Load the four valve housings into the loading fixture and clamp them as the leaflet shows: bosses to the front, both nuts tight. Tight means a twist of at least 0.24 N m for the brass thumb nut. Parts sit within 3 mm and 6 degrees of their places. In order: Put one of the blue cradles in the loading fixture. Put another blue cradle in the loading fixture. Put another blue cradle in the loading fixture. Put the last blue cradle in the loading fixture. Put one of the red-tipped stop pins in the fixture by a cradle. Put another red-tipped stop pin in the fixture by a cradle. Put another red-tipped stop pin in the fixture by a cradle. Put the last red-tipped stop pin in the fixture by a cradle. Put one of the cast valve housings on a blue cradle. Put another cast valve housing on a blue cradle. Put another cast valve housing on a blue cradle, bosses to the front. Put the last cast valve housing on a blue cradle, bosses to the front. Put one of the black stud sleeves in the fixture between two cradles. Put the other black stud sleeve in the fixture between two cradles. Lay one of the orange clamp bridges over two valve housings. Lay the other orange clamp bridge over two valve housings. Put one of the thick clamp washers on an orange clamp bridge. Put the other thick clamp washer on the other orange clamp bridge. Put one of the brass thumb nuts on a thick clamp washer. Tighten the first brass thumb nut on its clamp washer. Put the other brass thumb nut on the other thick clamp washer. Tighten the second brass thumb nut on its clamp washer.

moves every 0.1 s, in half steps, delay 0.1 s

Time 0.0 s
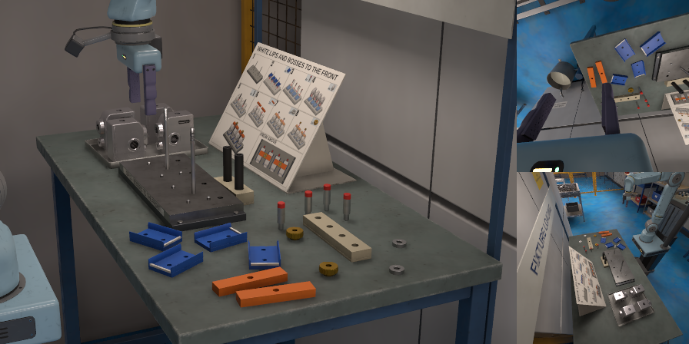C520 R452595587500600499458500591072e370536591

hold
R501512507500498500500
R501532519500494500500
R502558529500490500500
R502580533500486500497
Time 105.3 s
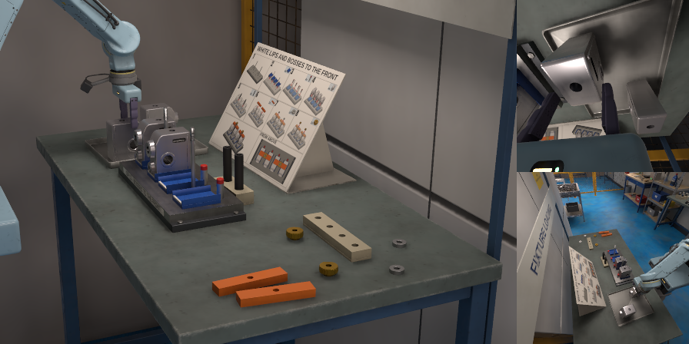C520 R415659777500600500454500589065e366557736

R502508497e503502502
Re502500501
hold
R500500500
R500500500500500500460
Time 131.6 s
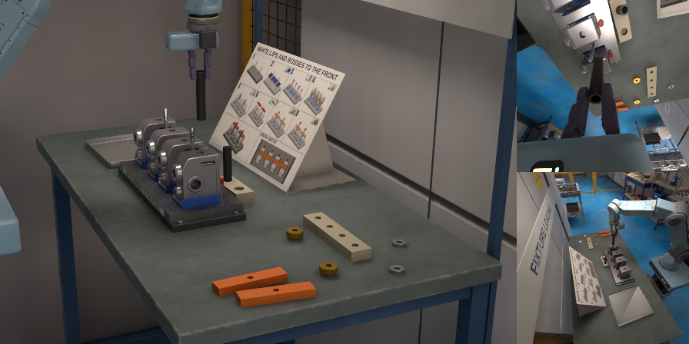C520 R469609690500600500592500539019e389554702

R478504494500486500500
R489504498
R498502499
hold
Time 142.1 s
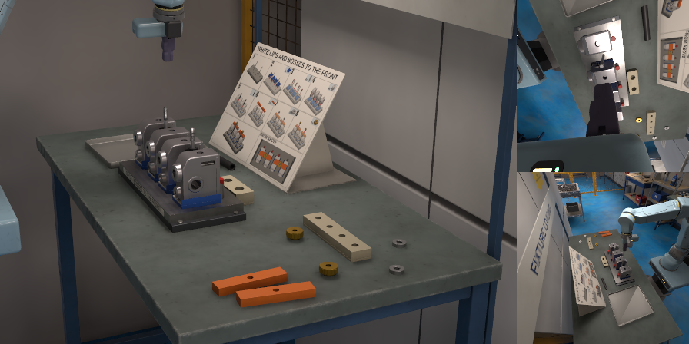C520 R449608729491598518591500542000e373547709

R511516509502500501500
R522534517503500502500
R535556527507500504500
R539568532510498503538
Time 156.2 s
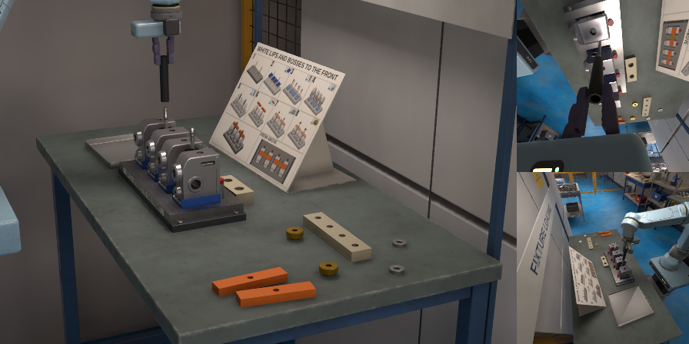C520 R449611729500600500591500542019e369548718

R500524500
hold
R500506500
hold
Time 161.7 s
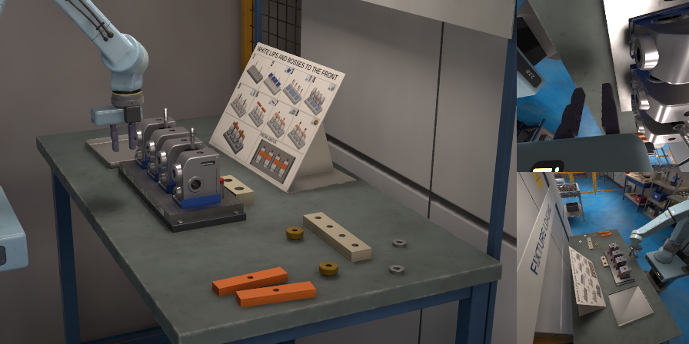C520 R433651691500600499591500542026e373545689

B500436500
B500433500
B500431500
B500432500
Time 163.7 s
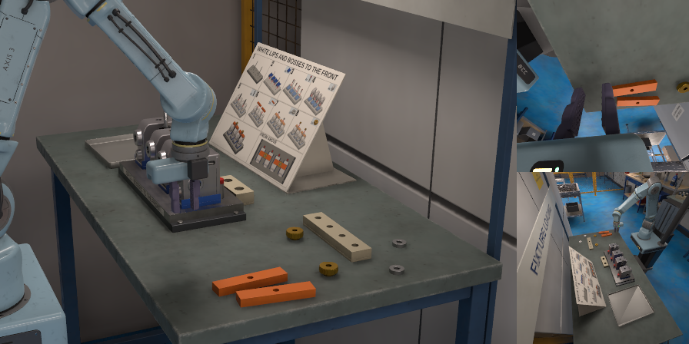C520 R474654611500600499583500556035e414547614

R558528460500438500500
R559530462499434497500
R556530463499432497500
R553530464500432500500
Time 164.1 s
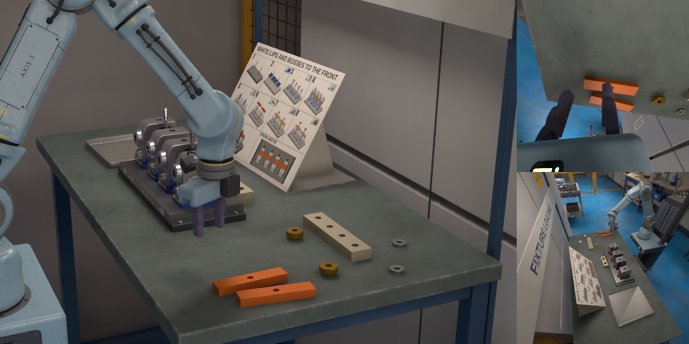C520 R487660603500600500547500588043e428551609

R553530464500432500500
R556530463500432500500
R555530465498436499500
R553528464498442499500
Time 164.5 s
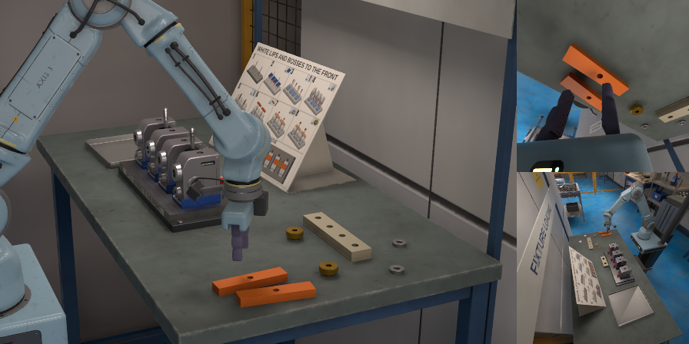C520 R498667595500600500499500600043e441557601

R546522469500454500500
R538518474500468500500
R527512481500480500500
R519508488501488498500
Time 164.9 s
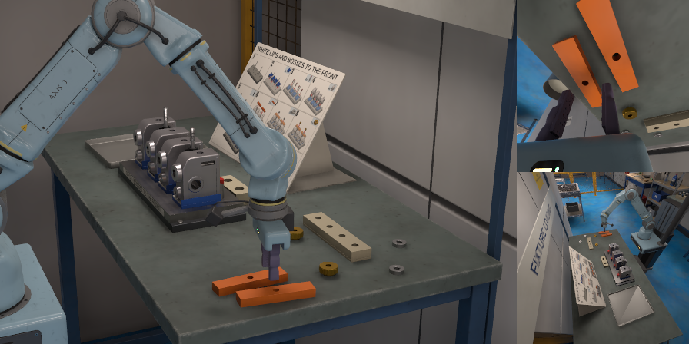C520 R506671590500600500474500597043e449562596

R510504494
hold
hold
hold
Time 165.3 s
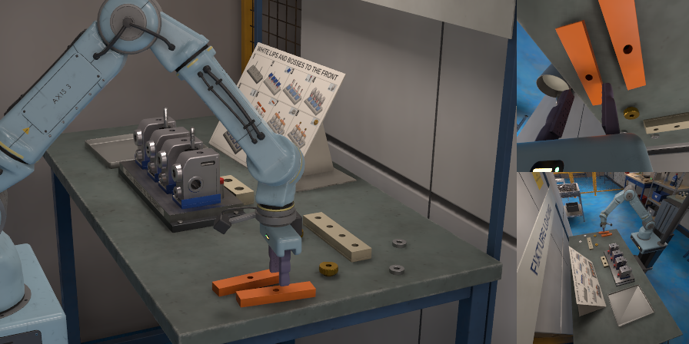C520 R508672589500600500470500596043e450563595

R496516495
R492532493497498501500
R493540496
R498538499500500500500
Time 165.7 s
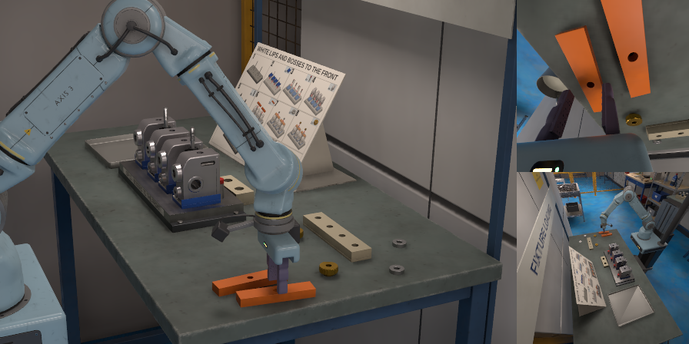C520 R507678588500600499470501595043e452565595

R502526497
R501512494
hold
R500500500
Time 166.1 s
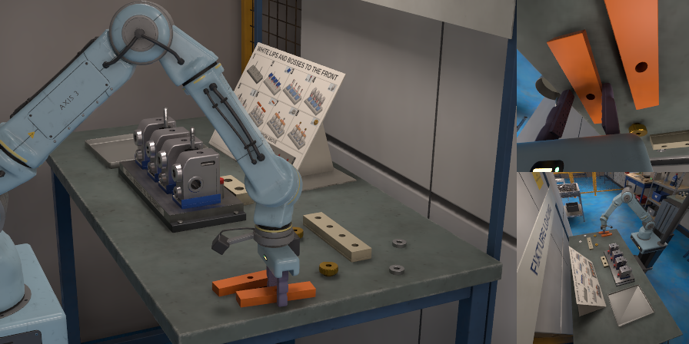C520 R507681587500600500470500595043e454567594

R500500500500500500460
R500500500500500500460
R500500500500500500460
hold
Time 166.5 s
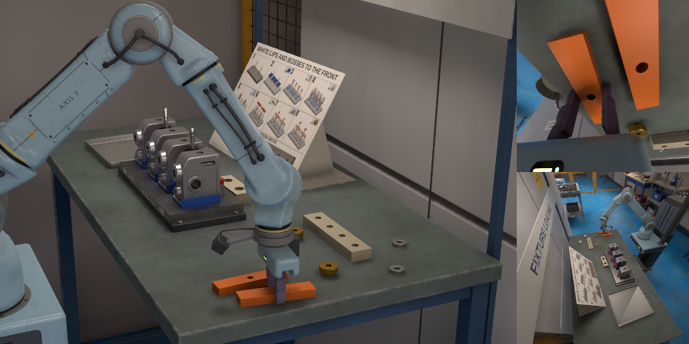C520 R507681587500600500470500595030e454567594

hold
hold
hold
hold
R497476505
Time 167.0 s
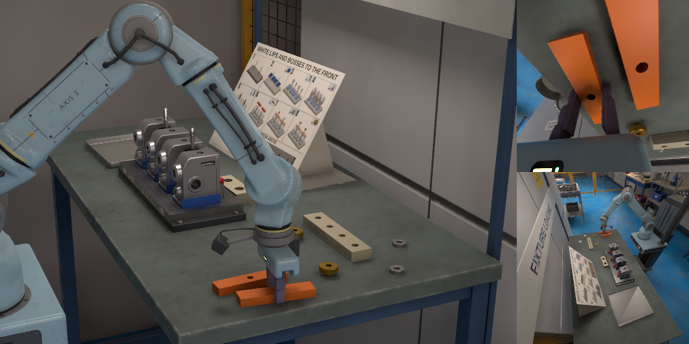C520 R507681587500600500470500595030e454567594

R495452513500502500500
R484436535500510500500
R472436560500516500500
R463442580500524500500
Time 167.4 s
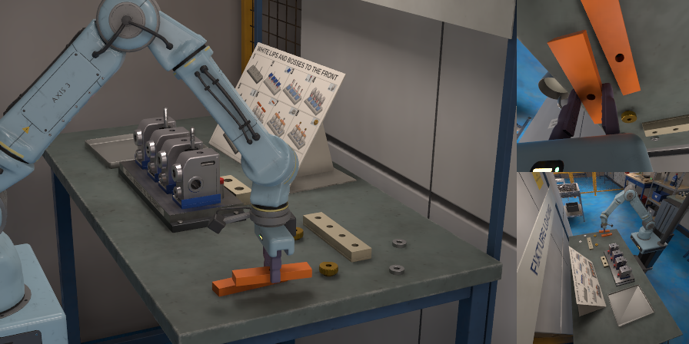C520 R503668597500600500478500598030e446560598

R462452586500530500500
R461458588500532500500
R462458586500534500500
R462456586500538500500e445484551
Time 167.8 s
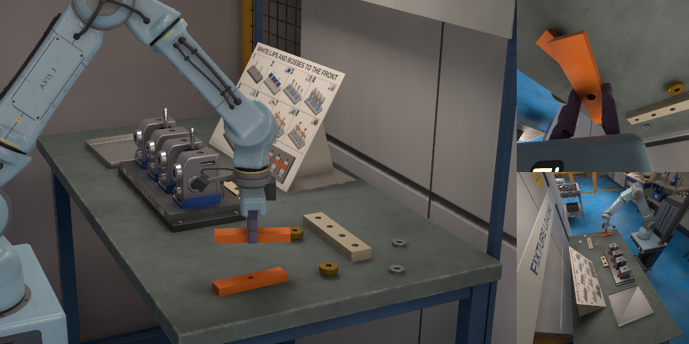C520 R495660613500600500500500600030e434555609

R462458586500540500500
R462458582500540500500
R463458580500542500500
R464458583500542500500
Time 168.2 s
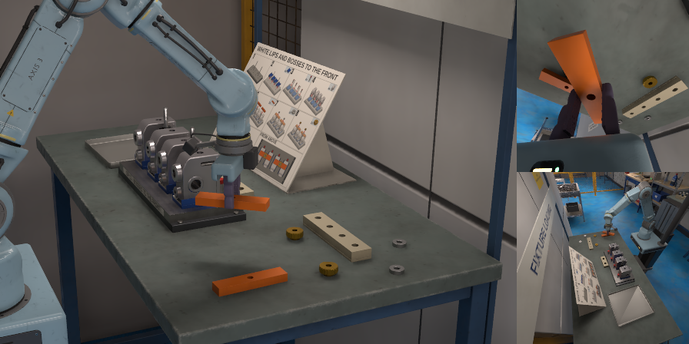C520 R486650633501600499535500594030e422552618

R463458585500542500500
R463458580499540502500
R462458582499542502500
R463458585500542500500
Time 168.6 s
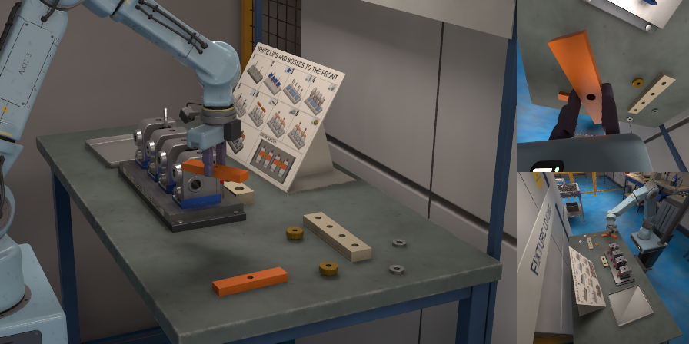C520 R478641651500600499562501578030e412551624

R463458585500540500500
R461458584502538501500
R460460585502536501500
R461464584500532500500
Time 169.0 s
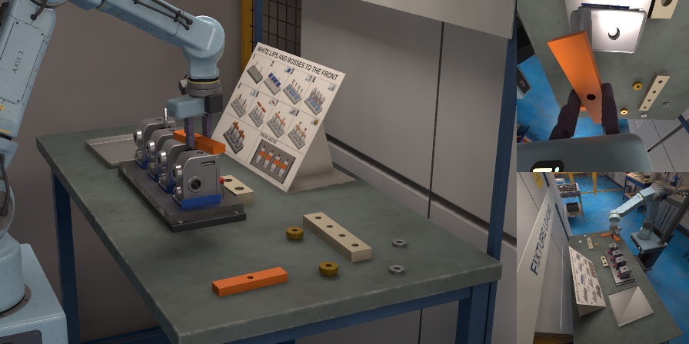C520 R470633670500600499582500558030e405552631

R463472585500528500500e472518541
R467484573500524500500
R473494558500516500500
R482500538500510500500
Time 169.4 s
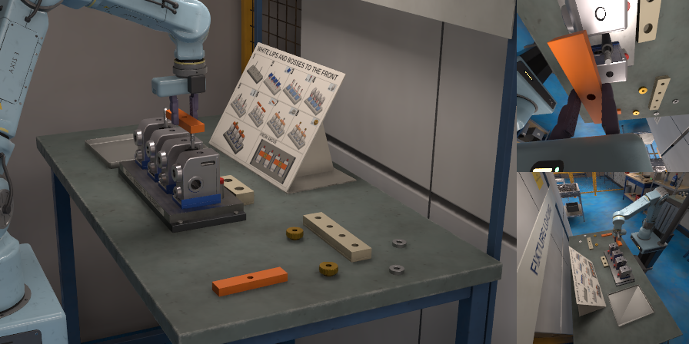C520 R464631683500600499589500545030e399556639

R488500525502506501500
R494500510
hold
R500496500
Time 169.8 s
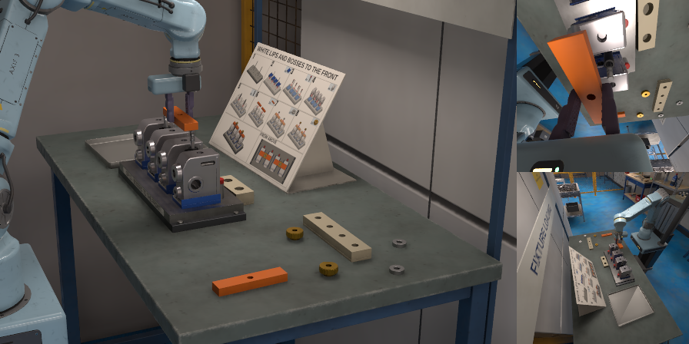C520 R462631687500600499591500542030e399557640

R500496500
R502498501
R513500505499500502500
R526504511
R531506511
R523506509
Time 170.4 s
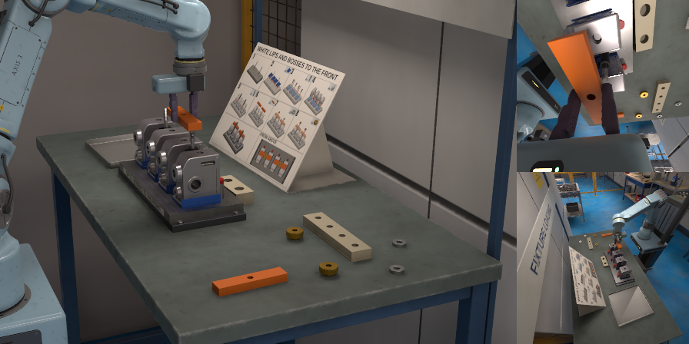C520 R467632689499600499591501542030e403560643

R511504504
R503508502
R500512500
R498516499
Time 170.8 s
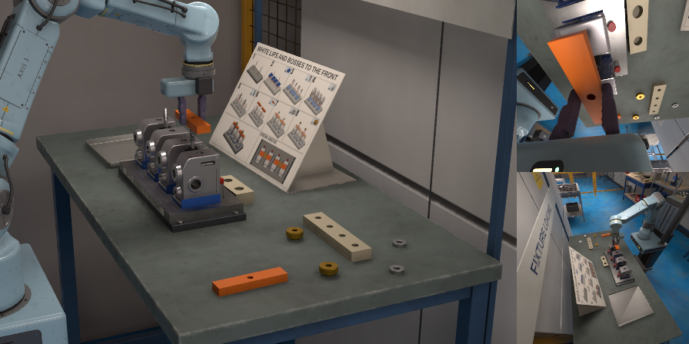C520 R468635689499600499591501542030e404561644

R498510499
hold
hold
hold
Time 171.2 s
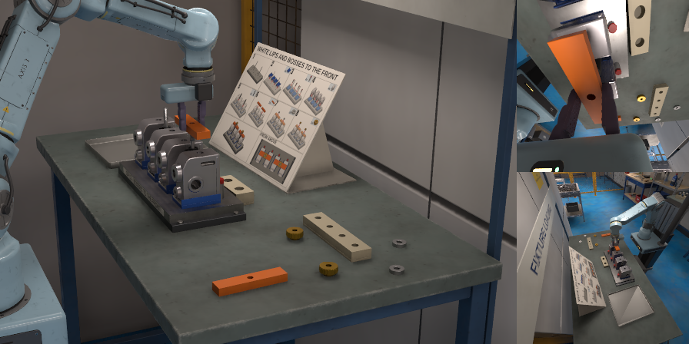C520 R468636689499600499591501542030e404562645

R500508500
R500520500
R500528500
R500526500
R501522498
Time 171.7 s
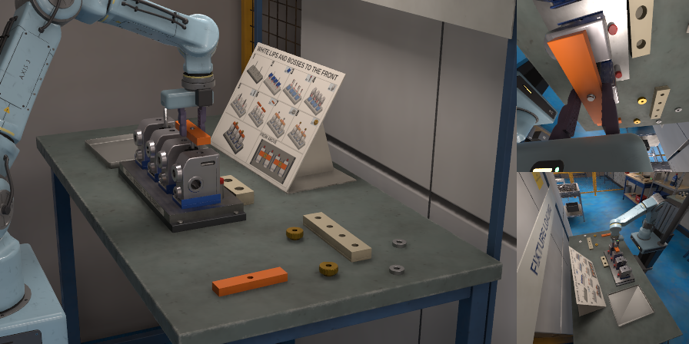C520 R468642689499600499591501542030e405563646

R500518500
R498510499
R498508499500500500510
R498502499500500500507
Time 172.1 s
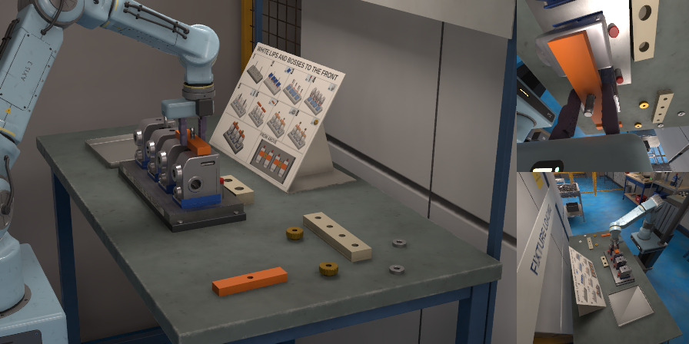C520 R468645689499600499591501542030e405564647

R500500500
hold
hold
hold
R502478497
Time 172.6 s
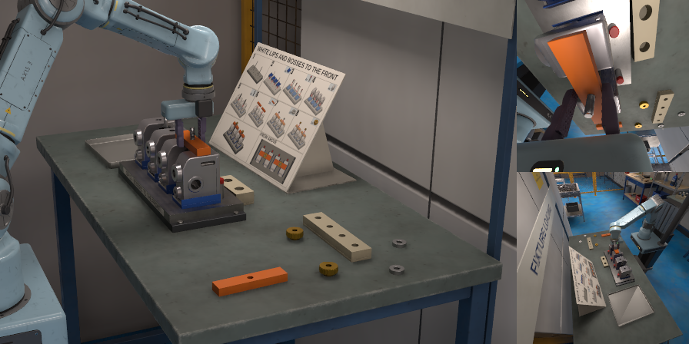C520 R468645689499600499591501542037e405564647

R505452491500498500500
R509432477500494500500
R512430463500488500506
R519464439500478500500
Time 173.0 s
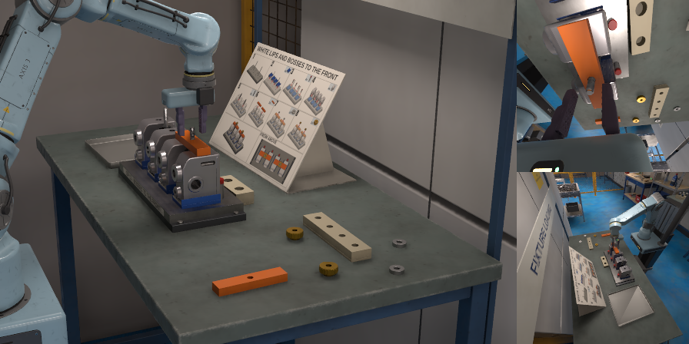C520 R470633685500600499588501547038e405559641

R523508421500468500500
R526534416500462500500
R524538419500458500500
R523538421500456500500
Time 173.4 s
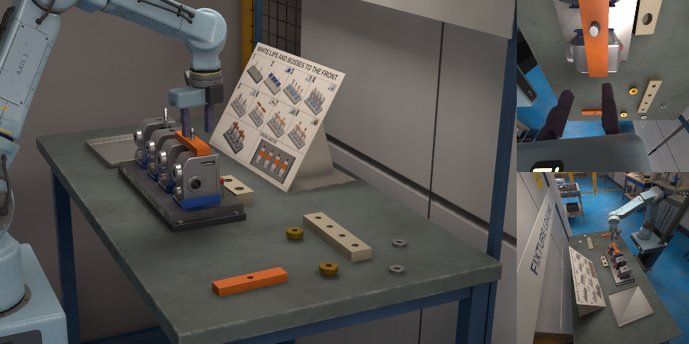C520 R475637667500600500572501569043e409554632

R523540421500456500500
R522540422498454499500
R523542423498452499500
R523540423500452500500
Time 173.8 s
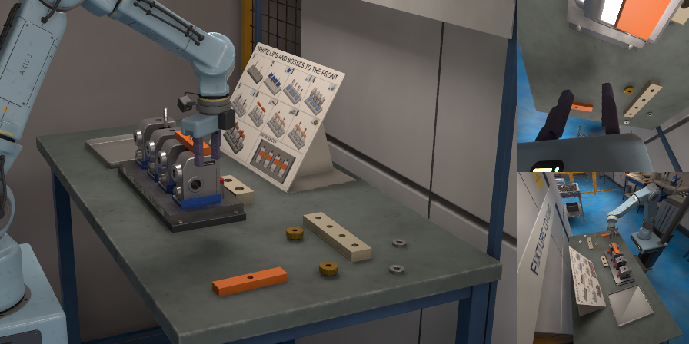C520 R479645652500600499548501588043e415552625

R523540423500452500500
R522540422498452499500
R521540424498452499500
R522540422500452500500
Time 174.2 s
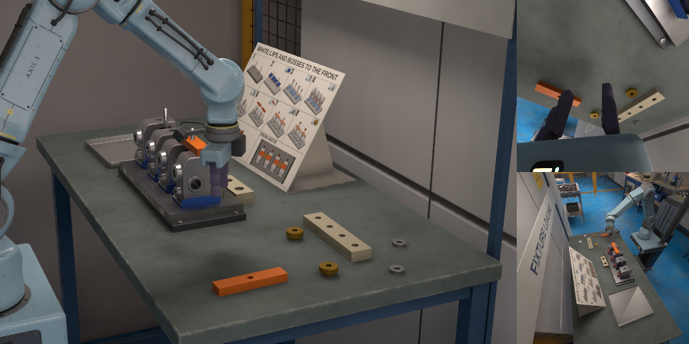C520 R484654636500600499514501599043e423552617

R523540421500454500500
R525540420500456500500
R523540421500458500500
R522538422500462500500
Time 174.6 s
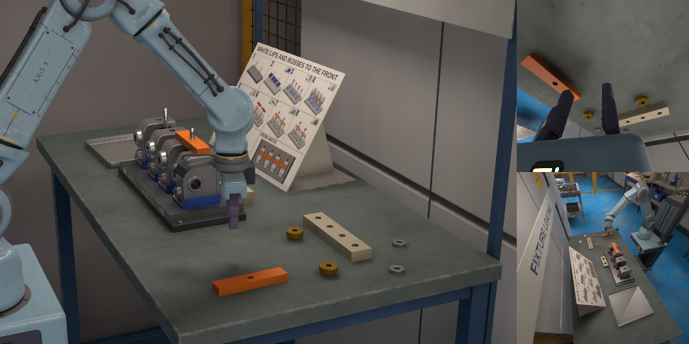C520 R489663619500600500480500598043e433554608

R521536424498468499500
R519530435498474499500
R516524449500482500500
R511516465500488500500
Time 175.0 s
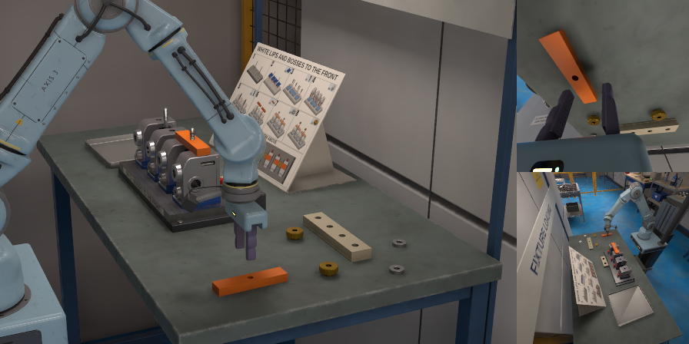C520 R493670604500600499458500591043e441557600

R508510474500494500500
hold
hold
R500500500
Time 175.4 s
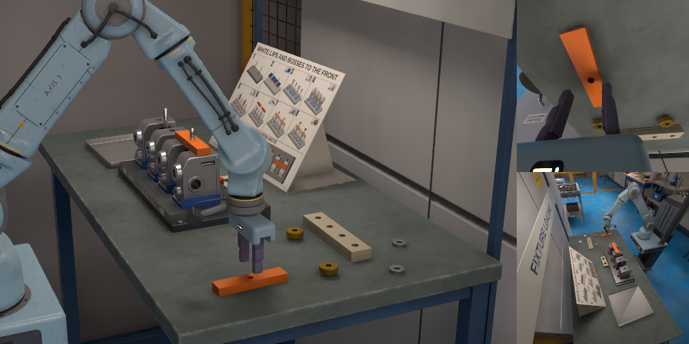C520 R495672600500600500454500589043e442557598

hold
R500502500
R500516500e507508508
R501532498501498498500
R501538498
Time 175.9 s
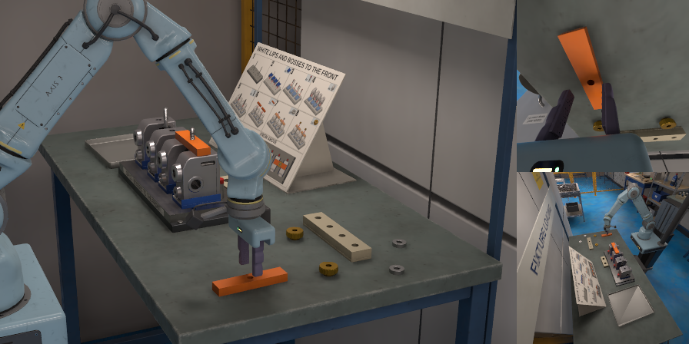C520 R495675599500600500454500589043e444559599

R501536498
R501526498
R502514497
hold
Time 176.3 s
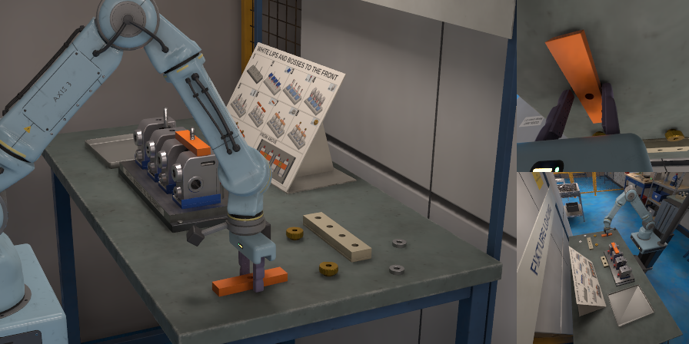C520 R495681599500600500454500589043e448562599

R501500498
R500500500500500500460
R500500500500500500460
R500500500500500500460
